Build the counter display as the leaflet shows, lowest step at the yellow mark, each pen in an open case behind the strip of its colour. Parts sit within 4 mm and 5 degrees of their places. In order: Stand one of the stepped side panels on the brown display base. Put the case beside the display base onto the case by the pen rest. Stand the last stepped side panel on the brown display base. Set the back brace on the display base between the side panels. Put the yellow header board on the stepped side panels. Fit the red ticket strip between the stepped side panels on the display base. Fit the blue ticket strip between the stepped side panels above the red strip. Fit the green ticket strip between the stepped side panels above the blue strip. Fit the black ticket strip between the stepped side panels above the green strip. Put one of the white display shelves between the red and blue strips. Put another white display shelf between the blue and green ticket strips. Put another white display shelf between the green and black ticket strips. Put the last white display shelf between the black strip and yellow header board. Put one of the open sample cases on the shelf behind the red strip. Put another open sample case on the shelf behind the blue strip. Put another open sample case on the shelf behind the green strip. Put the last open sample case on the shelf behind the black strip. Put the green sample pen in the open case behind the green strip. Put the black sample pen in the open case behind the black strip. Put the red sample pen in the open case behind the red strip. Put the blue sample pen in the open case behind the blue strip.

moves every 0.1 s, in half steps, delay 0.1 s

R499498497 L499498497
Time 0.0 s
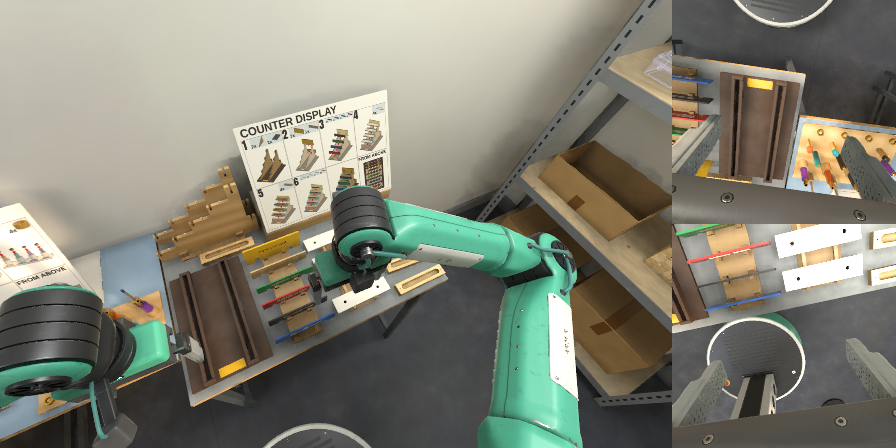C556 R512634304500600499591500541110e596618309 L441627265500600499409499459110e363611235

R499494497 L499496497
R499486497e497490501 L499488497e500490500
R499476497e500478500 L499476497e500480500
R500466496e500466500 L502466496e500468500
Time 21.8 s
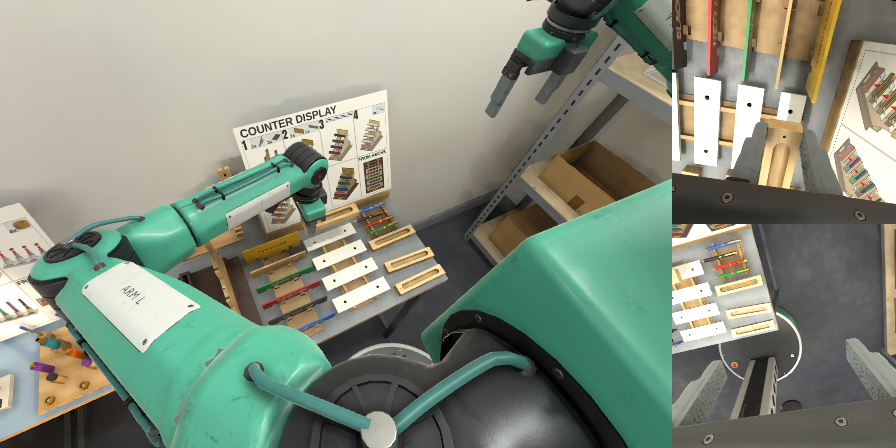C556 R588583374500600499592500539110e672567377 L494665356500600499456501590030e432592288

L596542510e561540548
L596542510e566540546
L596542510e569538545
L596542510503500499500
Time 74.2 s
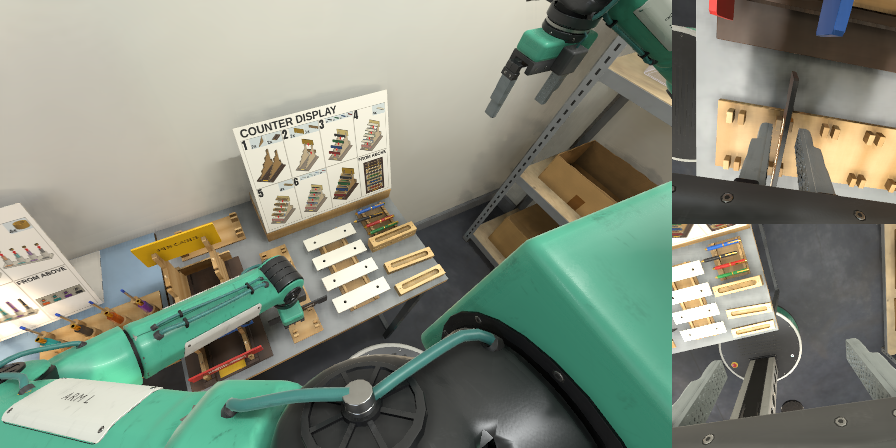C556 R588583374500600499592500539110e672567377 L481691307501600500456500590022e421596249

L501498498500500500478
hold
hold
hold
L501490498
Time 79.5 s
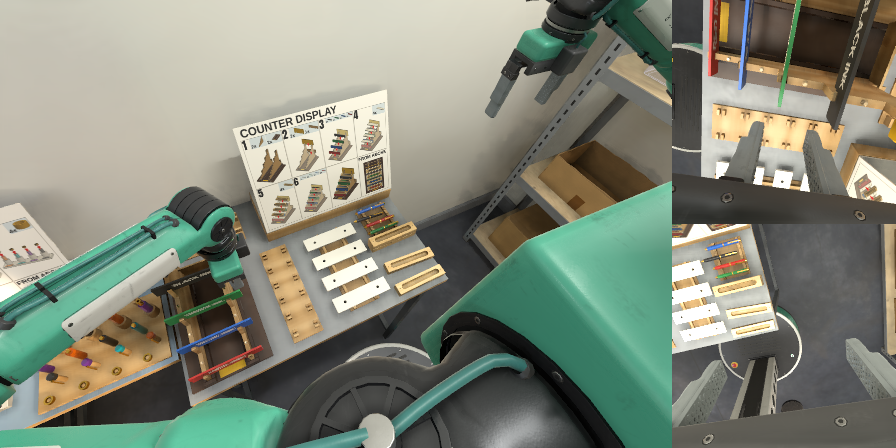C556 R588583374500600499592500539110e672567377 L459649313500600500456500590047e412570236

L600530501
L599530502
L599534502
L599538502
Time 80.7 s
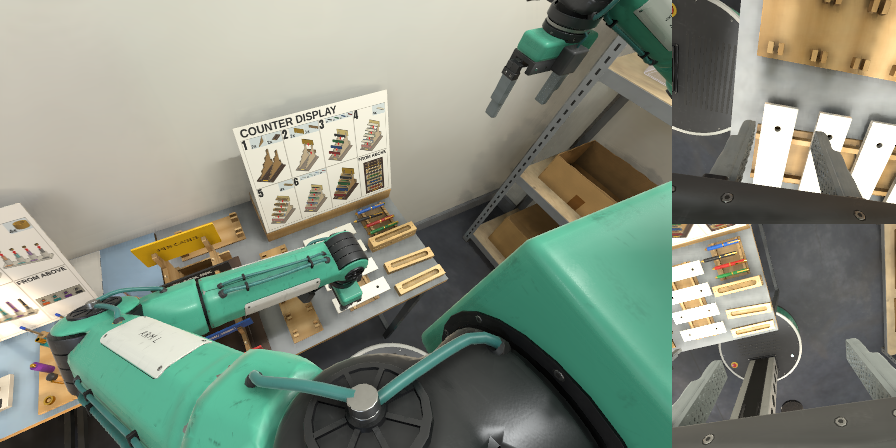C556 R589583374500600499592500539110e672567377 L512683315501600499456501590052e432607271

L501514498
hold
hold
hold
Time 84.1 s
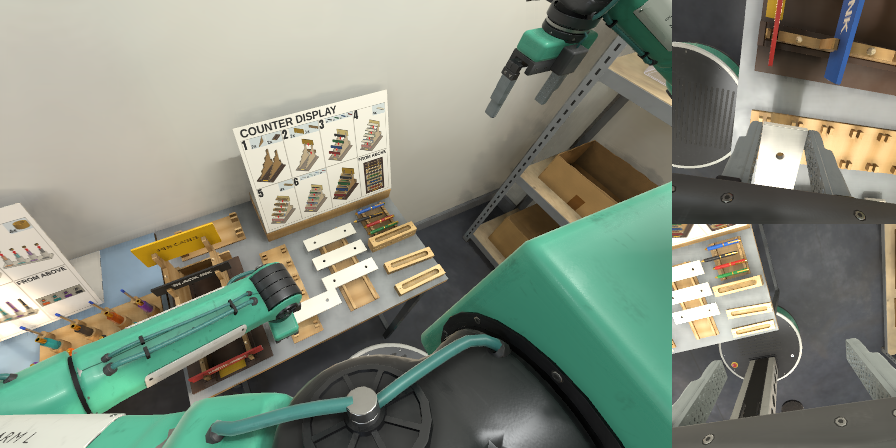C556 R588583374500600499592500539110e672567377 L475672296493600504455493589039e416584239

L411464454502500505500
L412464452502500505500
L410468451504500506500
L409476450504500506500
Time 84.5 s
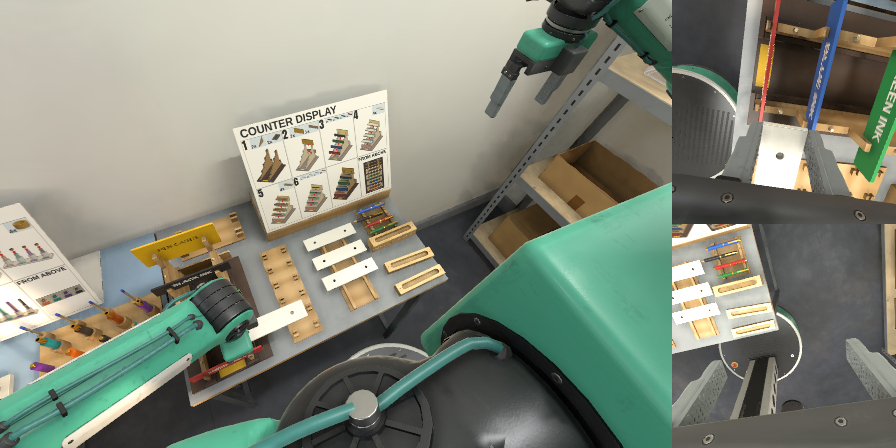C556 R588583374500600499592500539110e672567377 L456665286489599506456490589039e414568219

L410488451504500506500
L417510456502500505500
L431534464502500505500
L454554475
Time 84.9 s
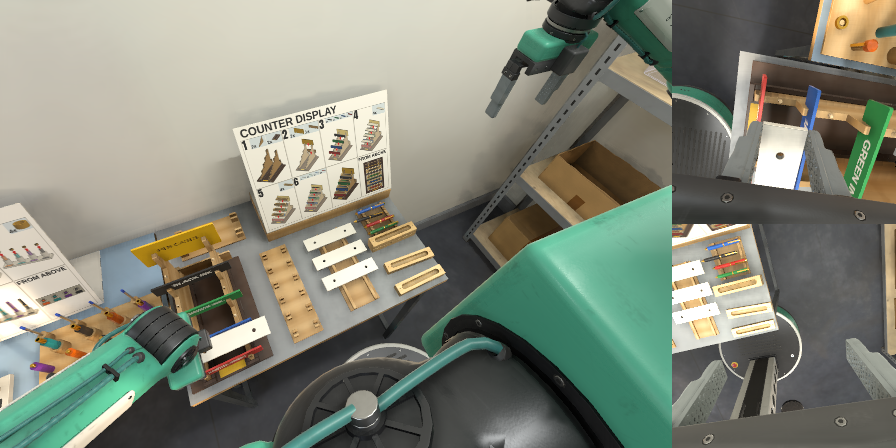C556 R588583374500600499592500539110e672567377 L438665276485599508456487589039e417555204

L476560486501500503500
L493540492
L500514496
hold
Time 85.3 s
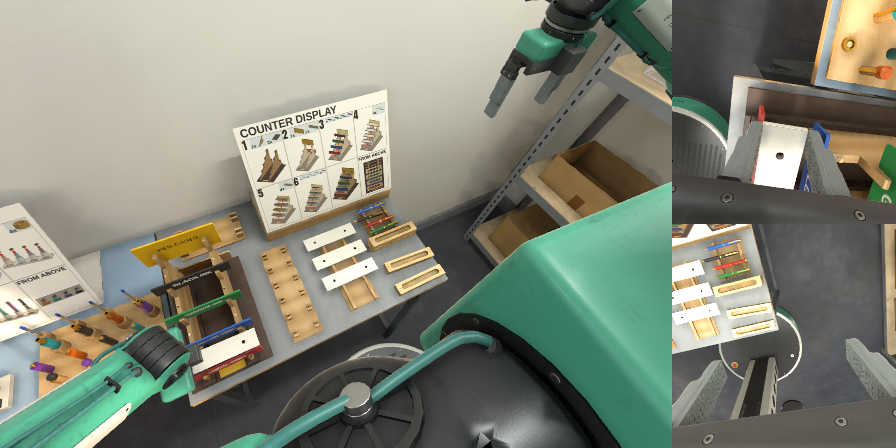C556 R588583374500600499592500539110e672567377 L432675274484598508457486589039e417557205

hold
hold
hold
L504498502
hold
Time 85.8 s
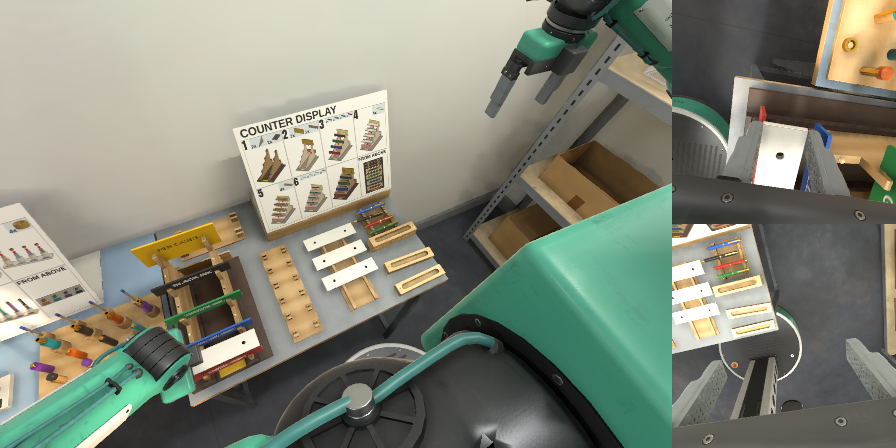C556 R588583374500600499592500539110e672567377 L433675273484598508457485589039e417557205

hold
hold
L501500503
L499504506
L499510506
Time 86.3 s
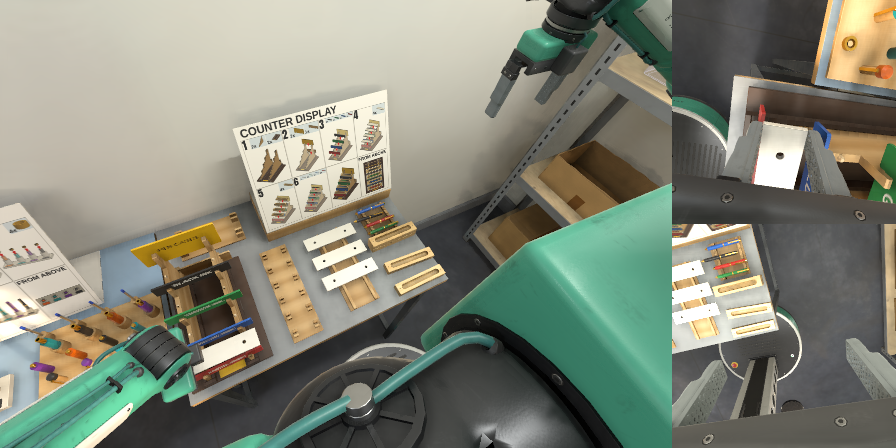C556 R588583374500600499592500539110e672567377 L433675274484598508457485589039e417558206

L501514503
L501514498
L501514498
L503512499
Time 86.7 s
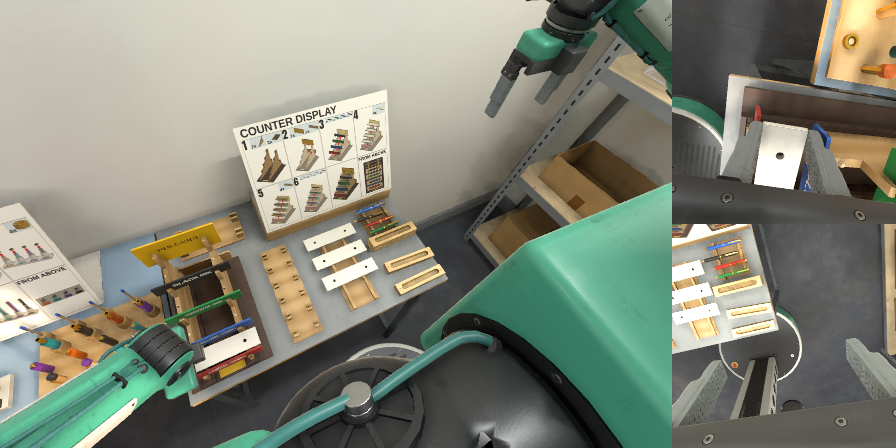C556 R588583374500600499592500539110e672567377 L432678275484598508456486589039e416560208

L502508501
hold
L501500498
hold
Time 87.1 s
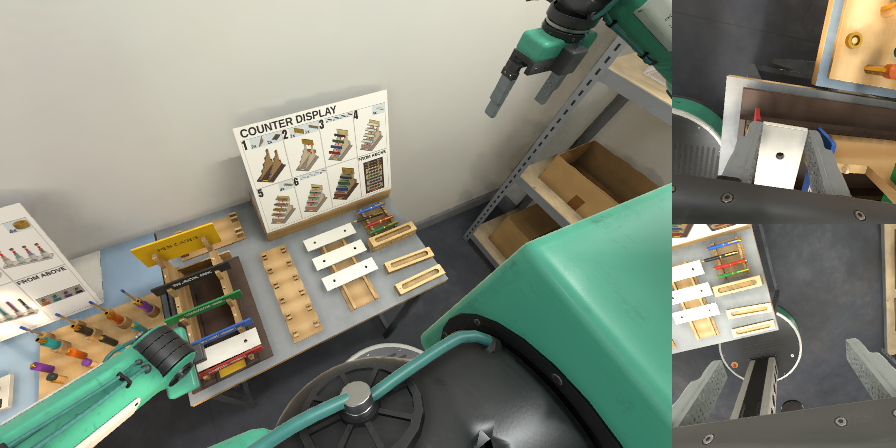C556 R588583374500600499592500539110e672567377 L432680275484598508457485589039e416561209

L501500498501500498500
hold
L501500498500500500500
hold
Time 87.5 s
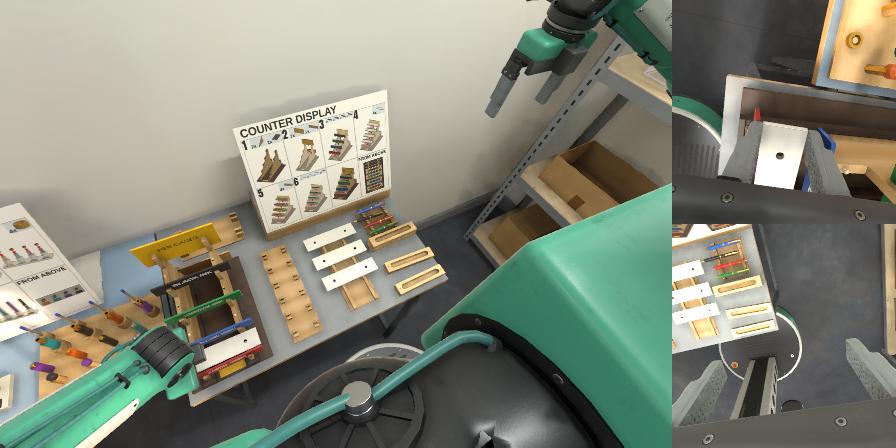C556 R588583374500600499592500539110e672567377 L432680275484598509456485589039e416561208

hold
hold
L502500496
hold
hold
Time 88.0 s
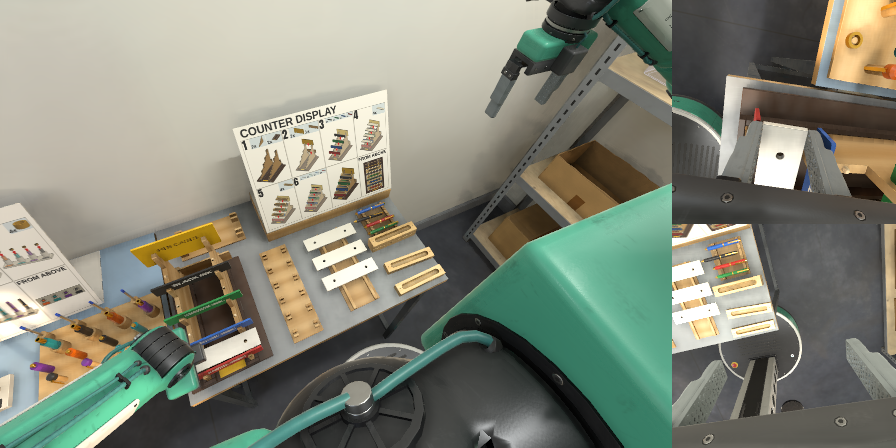C556 R588583374500600499592500539110e672567377 L432680275484598509457485589039e416561208

L501500498500500500505
hold
L501498498500500500497
L504488497
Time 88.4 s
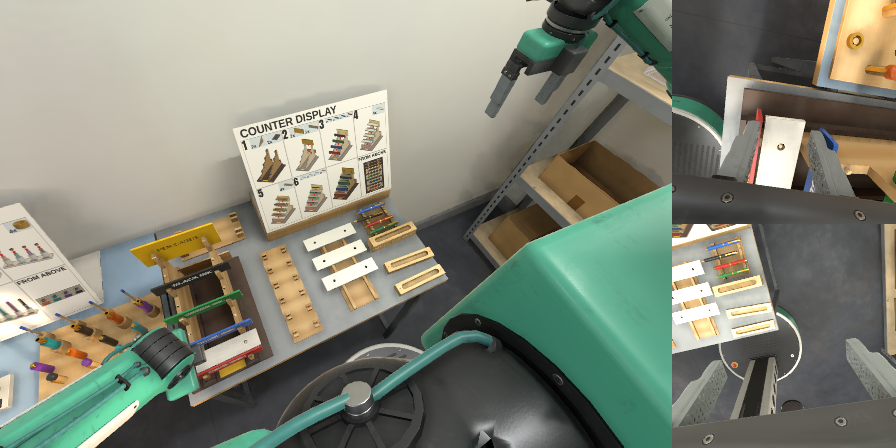C556 R588583374500600499592500539110e672567377 L432680275484598509457485589044e416561208

L504474496
L504454496
L510440503
L529446519498500499500
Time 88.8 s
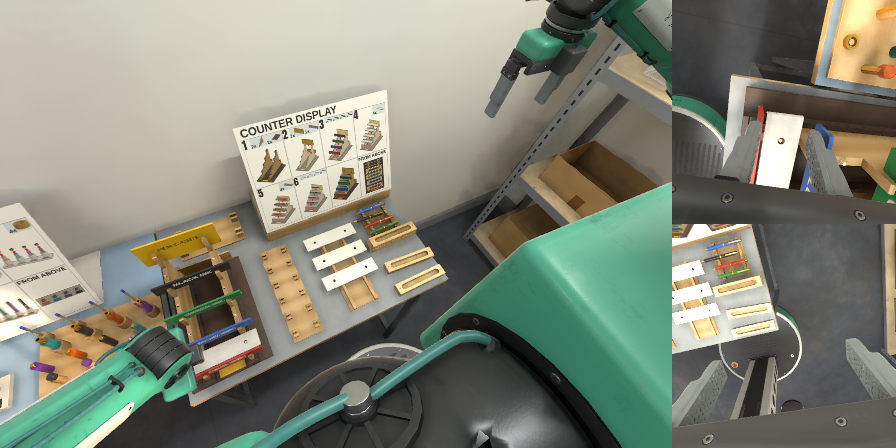C556 R588583374500600499592500539110e672567377 L433675274484598509457485589041e417558206

L551464536497500496500
L570484553498500495500
L581498562498500495500e482552576
L586508565496500496500e482560591
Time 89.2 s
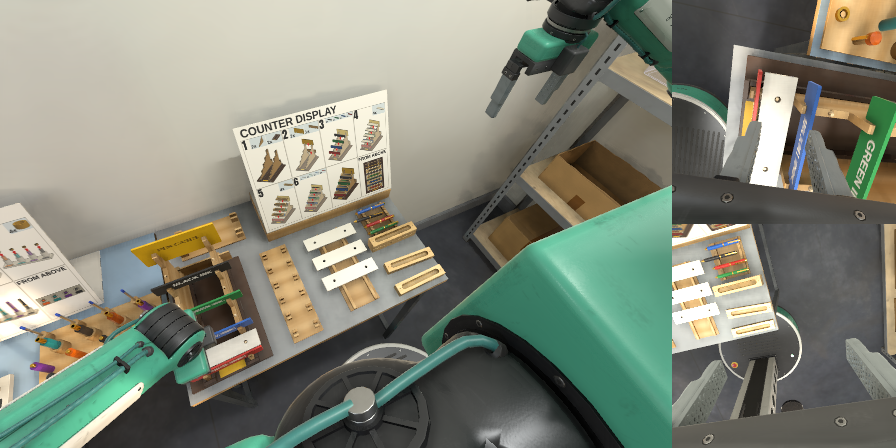C556 R588583374500600499592500539110e672567377 L442667281486599508456487589041e416560208

L584512564496500496511
L587518559496500494500
L586518561498500495500
L585518562498500495500
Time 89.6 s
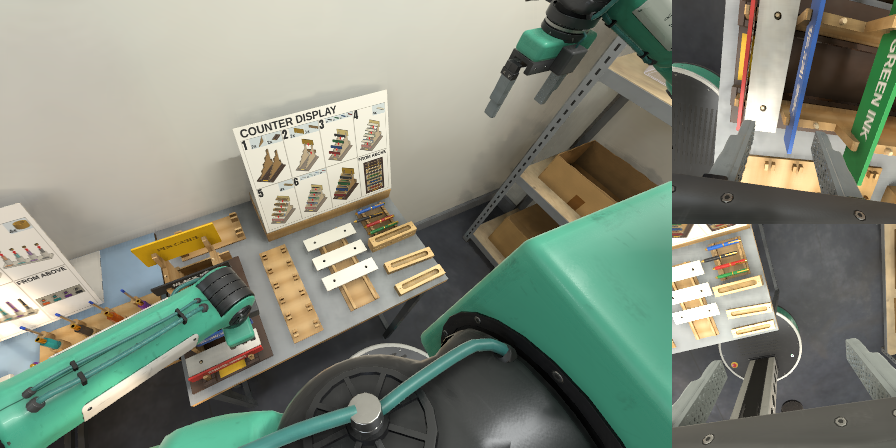C556 R588583374500600499592500539110e672567377 L460670295490599505456491589052e413573228

L583518561498500495500
L583518561498500495500e522556600
L585516562498500495500e528552601
L584518564498500495500e535552596
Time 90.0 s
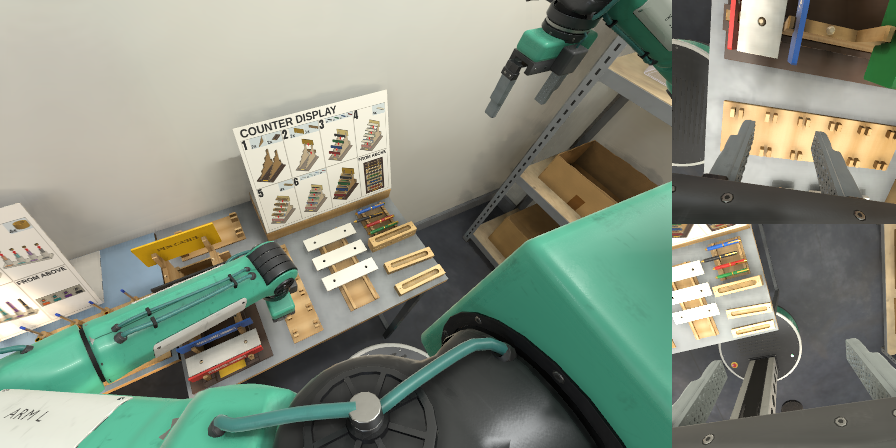C556 R588583374500600499592500539110e672567377 L478674308494600503455495589052e417586248

L583522561496500494500e542552590
L582528559496500494500e547550586
L578532554498502495500e550546579
L561542544498502495500
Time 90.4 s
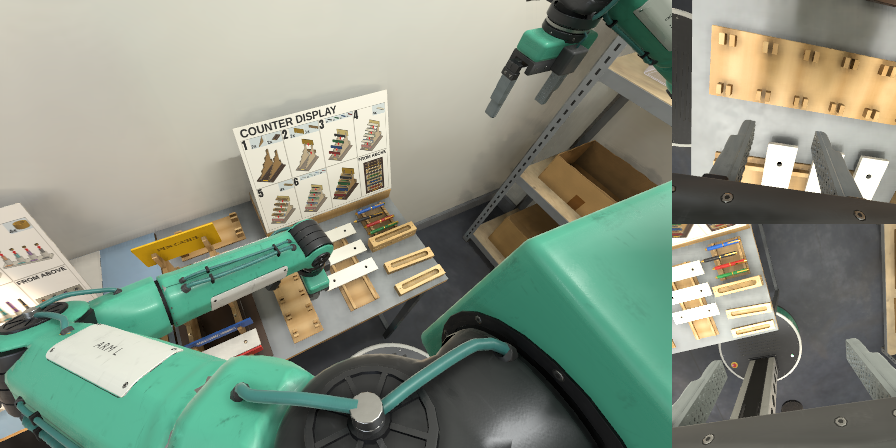C556 R588583374500600499592500539110e672567377 L495679322498600500455499590052e426598268

L543548530
L522532515
L507510504
hold
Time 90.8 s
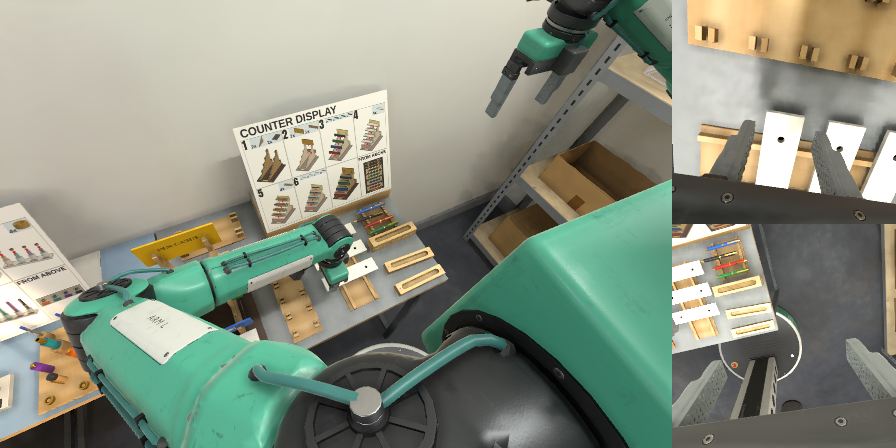C556 R589583374500600499592500539110e672567377 L505688329500600499456501590052e434605277

hold
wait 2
L499498497
L497498496
hold
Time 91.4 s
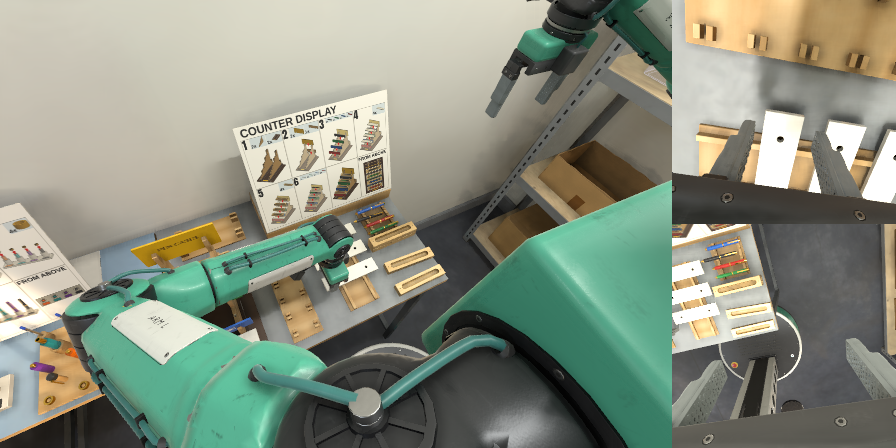C556 R589583374500600499592500539110e672567377 L505688329500600499456501590052e434605277

L499500497
hold
hold
L501524498
L501544498501498498500
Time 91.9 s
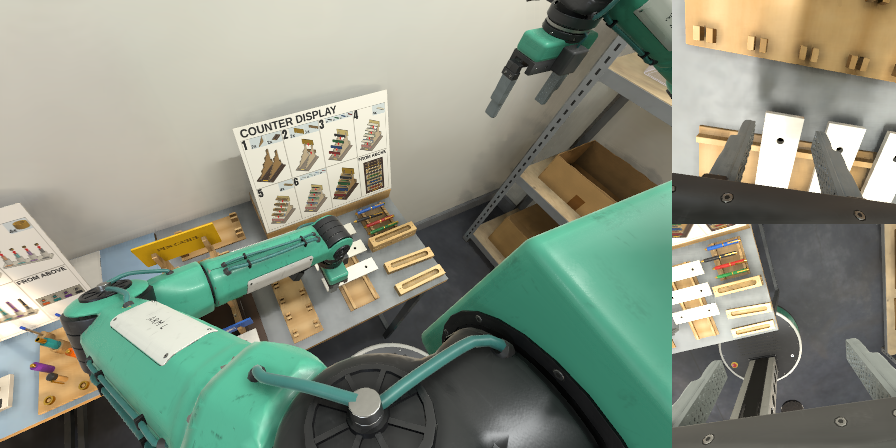C556 R588583374500600499592500539110e672567377 L505689329500600499456501590052e433605277

L502536496
L501514498
hold
hold
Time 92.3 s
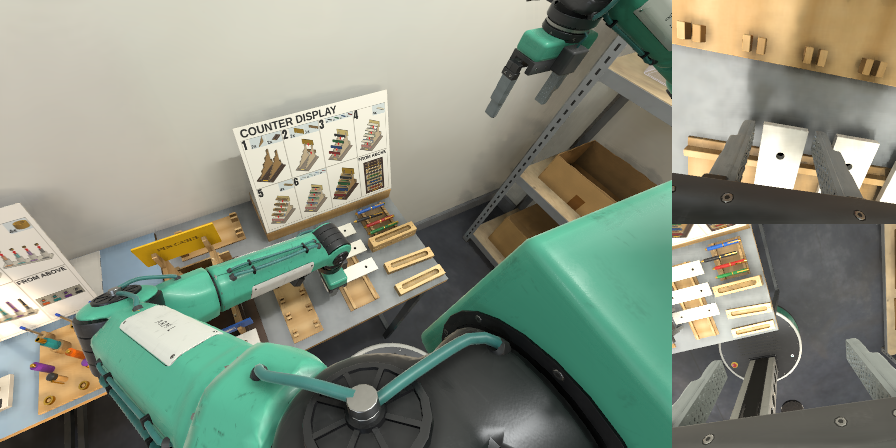C556 R588583374500600499592500539110e672567377 L505695329501600499455501589052e435608276

L501498498500500500484
hold
hold
hold
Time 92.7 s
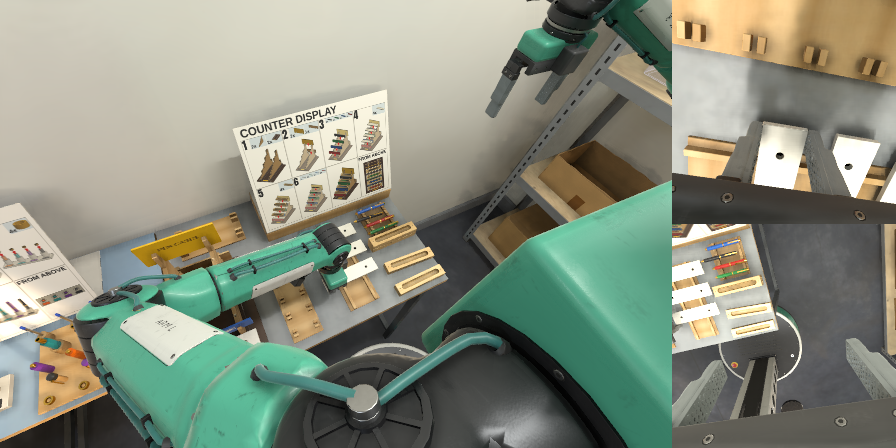C556 R588583374500600499592500539110e672567377 L505695329501600499455501589039e435608276

L499492497
L497462496
L494428495
L483410489
L471406481501500503500e462448486
